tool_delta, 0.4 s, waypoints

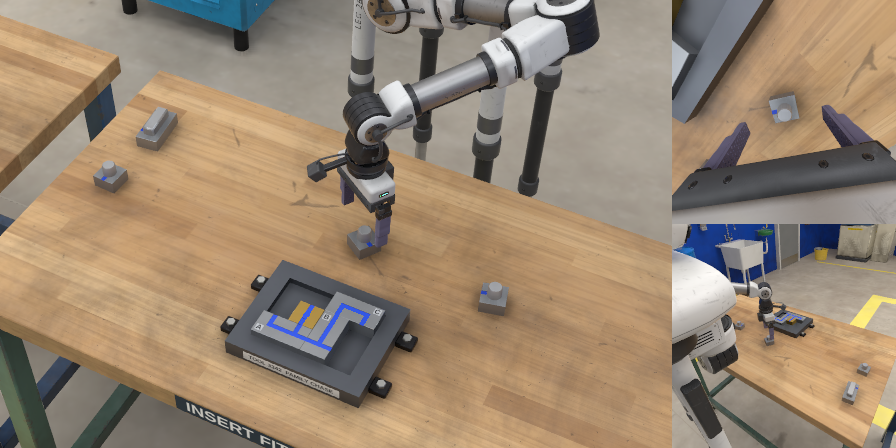R 61 1375 1306, 0 100 0, -49 0 87, 101. Base. Camera 1452, 1 73 68, 100 -1 0

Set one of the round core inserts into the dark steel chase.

R500500504500500500500 B501499500
